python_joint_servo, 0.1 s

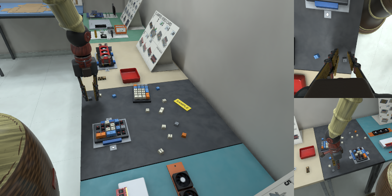R joints -45 13 42 101 -2 24 135, 364 330 49, 1 -1 -100, -100 -4 -1, 31. Torso joints 244. Camera 349 -346 552, 31 72 -62, 93 -37 5
arm.servo_j([-0.787, 0.224, 0.734, 1.760, -0.032, 0.419, 2.350])
arm.gripper.move(0.031)
torso.move(0.244)

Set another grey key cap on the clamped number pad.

arm.servo_j([-0.834, 0.269, 0.729, 1.714, -0.007, 0.419, 2.353])
